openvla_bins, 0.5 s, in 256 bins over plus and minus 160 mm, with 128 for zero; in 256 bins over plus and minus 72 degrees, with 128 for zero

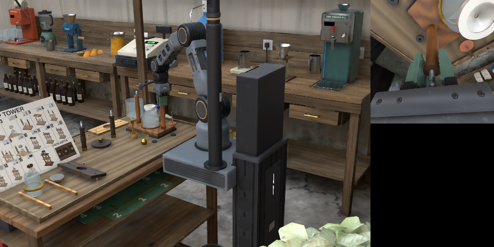R -114 -104 2201, 4 94 35, -40 -31 87, 24. Base. Camera 833, -4 -94 -34

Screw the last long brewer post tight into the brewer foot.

128 128 129 131 225 164 1 128 128 128
